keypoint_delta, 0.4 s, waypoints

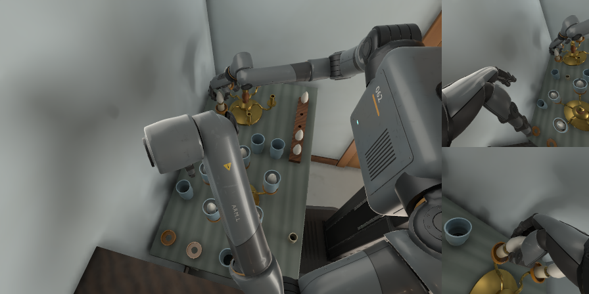R -74 846 764, 1 100 0, -95 1 30, 26, tips 13 26 123, 26 69 124, 6 67 124, -13 40 58. L -141 494 286, 0 100 0, 55 1 -83, 96, tips 17 13 122, 29 -106 123, 6 -107 125, -13 -40 67. Base. Camera 1018, -7 86 51, 100 8 0

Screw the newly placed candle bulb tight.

R498499498466501488532500517t506511498i500496499m500496499r500501499 L500500498499500501499500501t500500500r500500500
